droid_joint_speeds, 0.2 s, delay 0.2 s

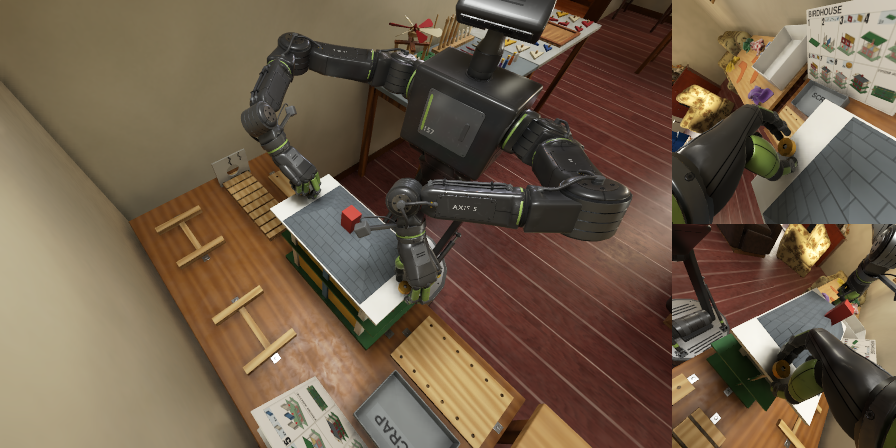R joints 103 48 -103 86 134 -74 -75, 474 -189 301, 2 0 -100, -26 97 0, 35, tips 15 22 125, 24 72 126, 6 72 125, -10 40 66, -21 39 59. L joints 112 27 -113 98 81 -101 133, 509 188 300, 0 1 -100, -38 -93 -1, 35, tips 15 -22 124, 24 -72 125, 6 -72 125, -10 -40 66, -21 -39 60. Torso joints 458. Base. Camera 833 248 939, -43 -38 -82, -69 72 4

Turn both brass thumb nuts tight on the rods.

[-0.05, -0.53, 0.04, -0.52, -0.19, -0.98, -1.40, 0.63, 0.000, 0.000, 0.000, 0.000, 0.000, 0.000, 0.000, 0.000, 0.000, 0.000, 0.000, 0.000, 0.000, 0.000, 0.000, 0.08, -0.28, -0.32, -0.49, 0.65, -0.08, 0.57, 0.64, 0.000, 0.000, 0.000, 0.000, 0.000, 0.000, 0.000, 0.000, 0.000, 0.000, 0.000, 0.000, 0.000, 0.000, 0.000, -0.004, 0.000, 0.000, 0.00]
